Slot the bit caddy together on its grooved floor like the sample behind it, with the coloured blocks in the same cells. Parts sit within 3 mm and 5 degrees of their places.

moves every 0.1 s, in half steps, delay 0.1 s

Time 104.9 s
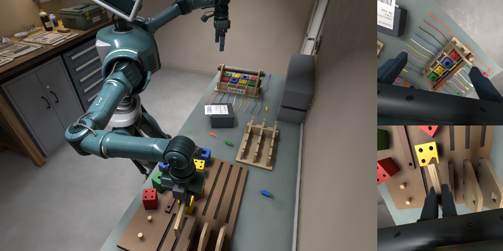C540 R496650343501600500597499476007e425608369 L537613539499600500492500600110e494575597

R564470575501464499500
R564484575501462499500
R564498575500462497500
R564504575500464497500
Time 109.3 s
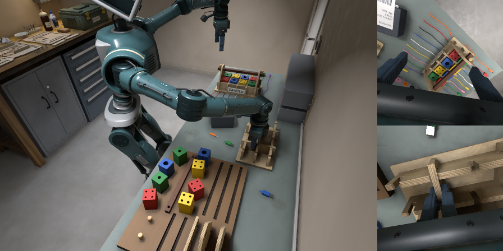C540 R566680426500600500538500592007e500603397 L537613539499600500492500600110e494575597

hold
hold
R500496503
R501484501
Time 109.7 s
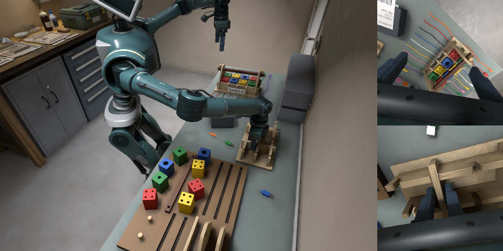C540 R566681425500600500538500592019e500603396 L537613539499600500492500600110e494575597

R500470500
R499458499
R497448494500502500504
R487442477500510500500
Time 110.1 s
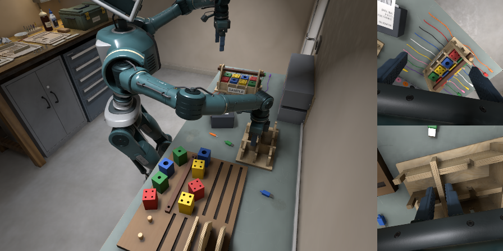C540 R566674425500600500538500592019e500600395 L537613539499600500492500600110e494575597

R476440457500518500500
R463452433500528500500
R455468419500536500500
R451480412499538501500
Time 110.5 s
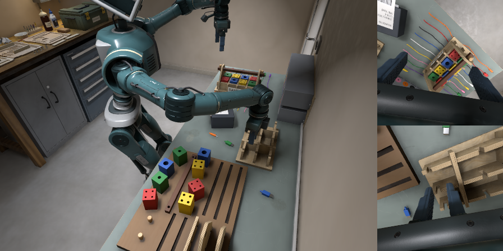C540 R560663414500600500553500585023e492596388 L537613539499600500492500600110e494575597

R451484412500538503500
R452488413501538501500
R452490413500538500500
R451490412500536500500
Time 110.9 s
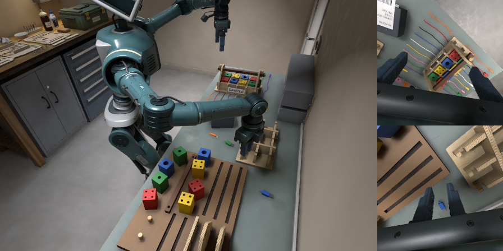C540 R549659395500600501575500566023e478596378 L537613539499600500492500600110e494575597

R450490413499536501500
R451490415499538501500
R452490413500538500500
R451488412500538500500
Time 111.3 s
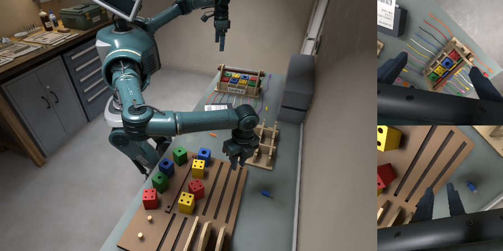C540 R538657377500600500591500542023e464597372 L537613539499600500492500600110e494575597

R451488412500538500500
R452490413499538501500
R452490413499538501500
R451490412499538501500
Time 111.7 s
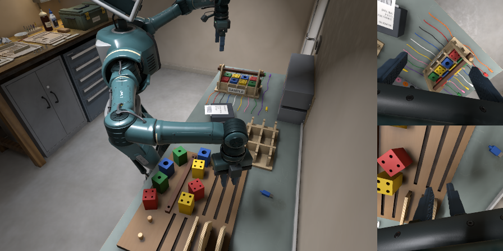C540 R527654358500600500599500515023e453599369 L537613539499600500492500600110e494575597

R451490412500538500500
R451490412500536500500
R452488413499536501500
R452488416499536501500
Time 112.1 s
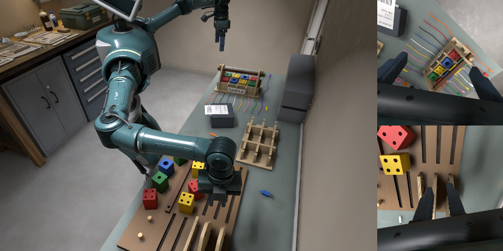C540 R516652338500600501599500487023e447600368 L537613539499600500492500600110e494575597

R458490425500534500500
R468494442499526499500
R482496462497516500500
R491498481
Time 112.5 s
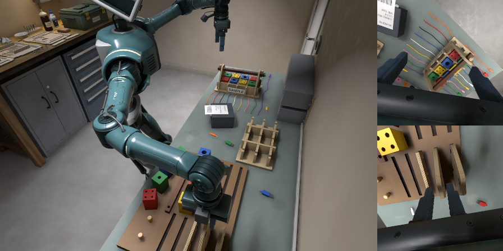C540 R508650324500600500594500465023e446600368 L537613539499600500492500600110e494575597

hold
R500500500500500500500
hold
R501502501
R501514501
R501530501
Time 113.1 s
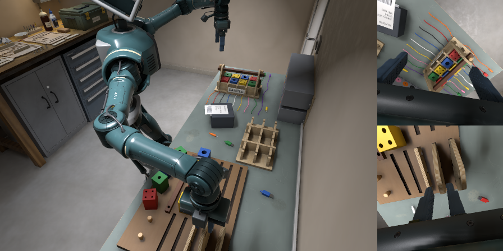C540 R507650323500600500593500463023e447600368 L537613539499600500492500600110e494575597

R499540501
R499540501
R500530500
R501518499
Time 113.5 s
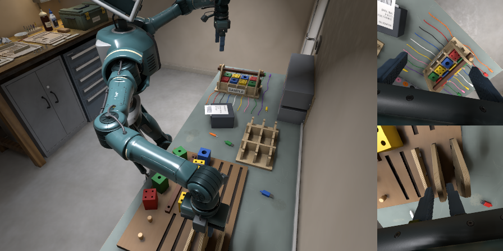C540 R507658323500600500593500463023e446600368 L537613539499600500492500600110e494575597

R500508500
hold
hold
R500500500500500500476
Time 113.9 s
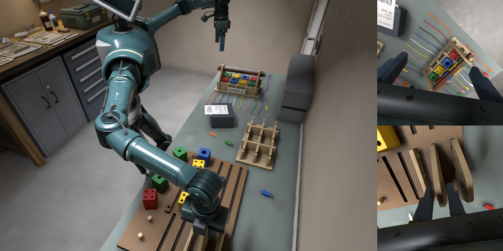C540 R507660323500600500593500463023e447600368 L537613539499600500492500600110e494575597

hold
hold
hold
hold
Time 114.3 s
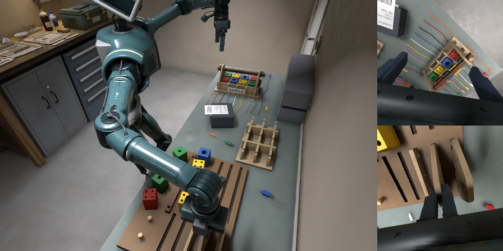C540 R507660323500600500593500463008e447600368 L537613539499600500492500600110e494575597

hold
R500498500
R500490500
R500476500
R500456500
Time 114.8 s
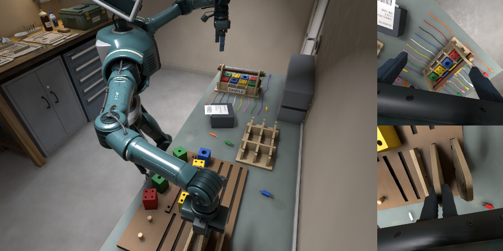C540 R507659323500600500593500463008e447600368 L537613539499600500492500600110e494575597

R500438500
R500416500
R501398501
R501392501
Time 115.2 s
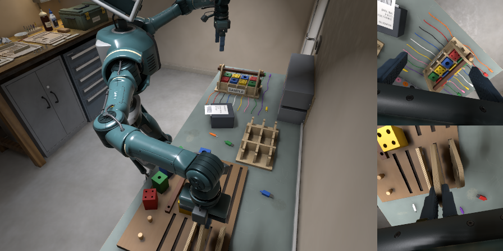C540 R507643323500600500593500463008e447599368 L537613539499600500492500600110e494575597

R501396501
R508412512500496500500
R516434529499490501500
R532460555499482501500
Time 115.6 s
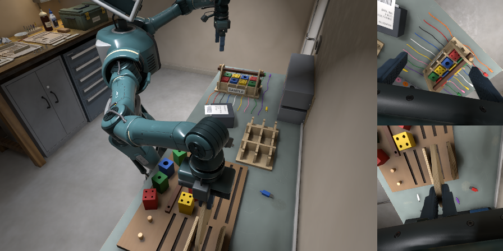C540 R508623325500600500594500465008e453596369 L537613539499600500492500600110e494575597

R545480578499474499500
R553498593500470497500e500498500
R553510595501470499500e500494500 Le499498499
R554516597501470499500
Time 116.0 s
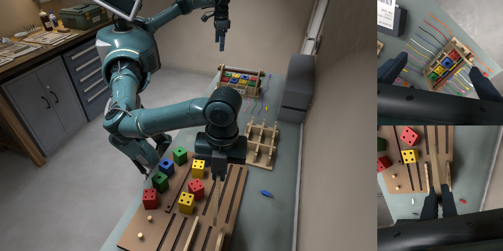C540 R518619342501600499599499484008e455596369 L537613539499600500492500600110e494575597

R557516600503468497500
R557516600501468499500
R556516598501468499500
R556516598501468499500
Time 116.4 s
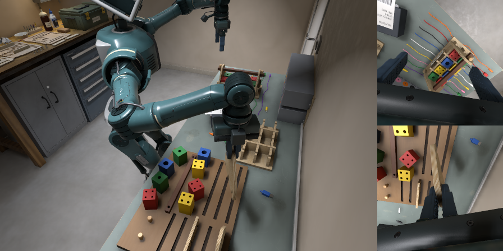C540 R530623363502600500600498507008e458594370 L537613539499600500492500600110e494575597

R553516595503468497500
R554516597502468496500
R556514596500470497500e550486522
R556514596501470499500e554484526
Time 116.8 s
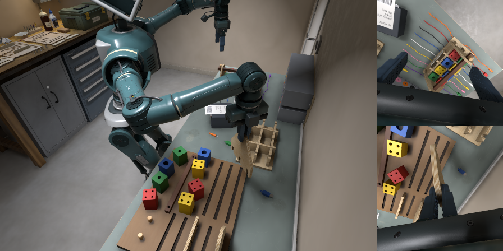C540 R542626384503600501595496531008e467592373 L537613538499600500492500600110e494575597

R553514595501468499500e555482530
R553516595501468499500
R553514595501470499500
R553514595501470499500
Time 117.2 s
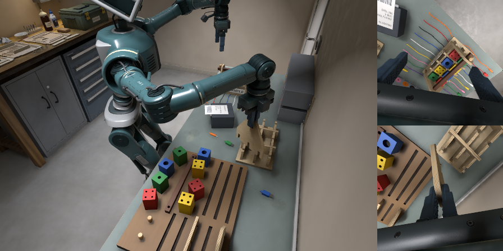C540 R554630404504600502585496552008e480589379 L537613539499600500492500600110e494575597

R554516597502468496500
R554516597502468496500
R553514595501468499500
R553514595501470499500
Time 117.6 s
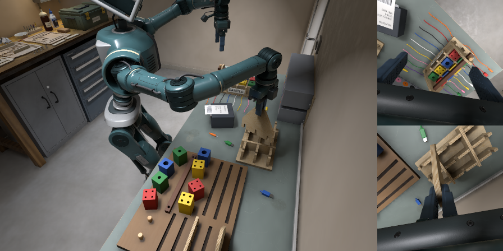C540 R566633425504600504571494571008e494588390 L537613539499600500492500600110e494575597

R554514597501470499500
R553516595501468499500
R553518593501468499500
R549524585503472497500
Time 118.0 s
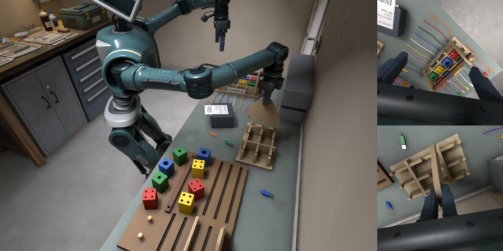C540 R578637446503600506552493585008e507589408 L537613539499600500492500600110e494575597

R541530574501478499500
R527532546500486497500
R512528522500492497500
R504516504
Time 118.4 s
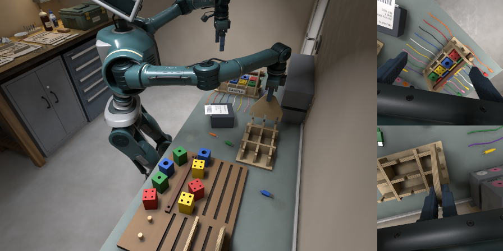C540 R586643459504600507539492592008e515592425 L537613539499600500492500600110e494575597

hold
hold
hold
R499508499
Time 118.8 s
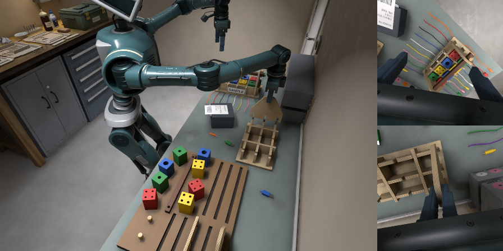C540 R586644460504600507538492592008e515593425 L537613539499600500492500600110e494575597

R499518499
R499526499
R497528500
R499530501
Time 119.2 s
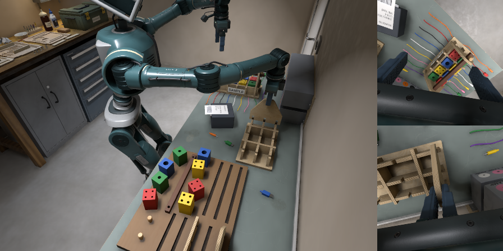C540 R586648459504600507538492592008e515595425 L537613539499600500492500600110e494575597

R499530501
R499528501497500503500
R500524503
R501520504493500504500
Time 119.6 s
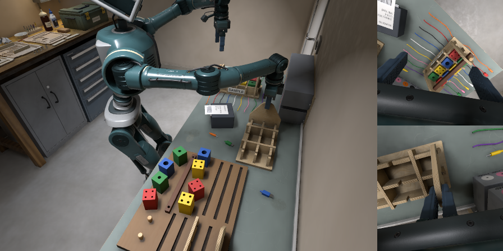C540 R586653460503600507539492592008e515597425 L537613539499600500492500600110e494575597

R500520506493500504500
R500520503494500503500
hold
R499504501
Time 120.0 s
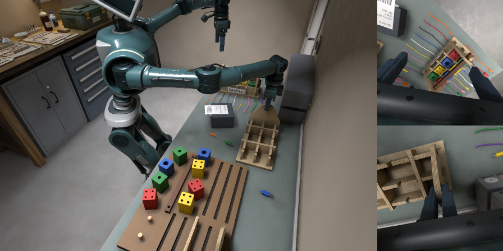C540 R586656461501600503539497592008e516598429 L537613539499600500492500600110e494575597

hold
R499506501499500501500
R500514503496500501500
R501524504494500503500
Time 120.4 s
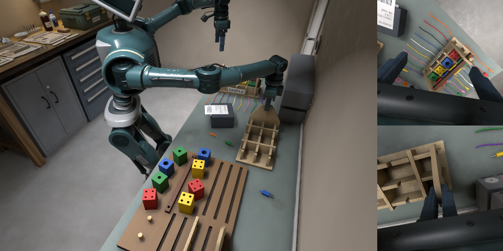C540 R586656461501600502539497592008e516598429 L537613539499600500492500600110e494575597

R501526504494500503500
R500522503
R499510501
R500506500500500500515
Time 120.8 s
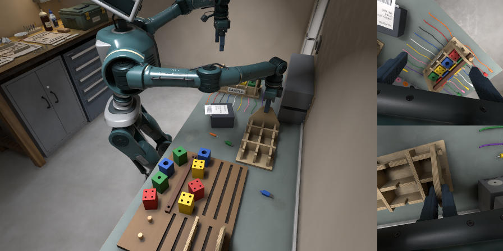C540 R586659461500600499539500592008e517600433 L537613539499600500492500600110e494575597

R500504500
hold
hold
R500496500
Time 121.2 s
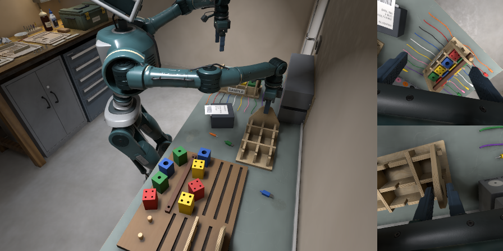C540 R586660461500600499539500592023e517600433 L537613539499600500492500600110e494575597

R500486500
R500474500
R499462499
R497456494500502500500
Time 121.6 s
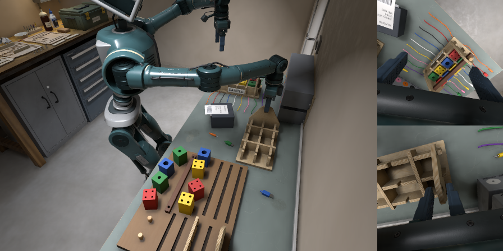C540 R586656461500600499539500592023e517599432 L537613539499600500492500600110e494575597

R488460475500508500500
R478466452500514500500
R466478428500522500500e474478413
R458490411500528500500
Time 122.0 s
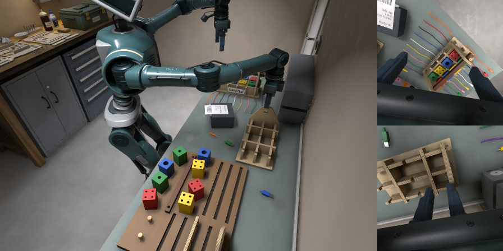C540 R583648454501600499546500589023e515594425 L537613539499600500492500600110e494575597

R454498403501530501500
R454498403501530501500
R456498405500530500500
R454498403499530501500
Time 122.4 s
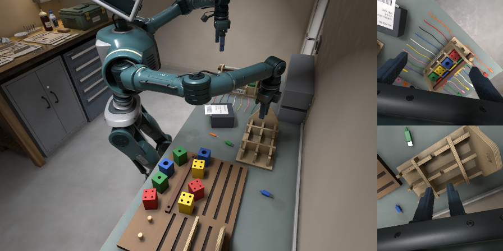C540 R573647434501600500564500577023e505592404 L537613539499600500492500600110e494575597

R454498403500530503500
R457498404500530500500
R457500404500530500500
R454500403500530500500
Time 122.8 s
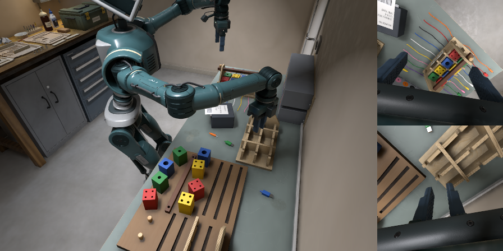C540 R563646413500600500580500560023e493593389 L537613539499600500492500600110e494575597

R454498403499530501500
R454498403499530501500
R456498405500530500500
R456498405500530500500
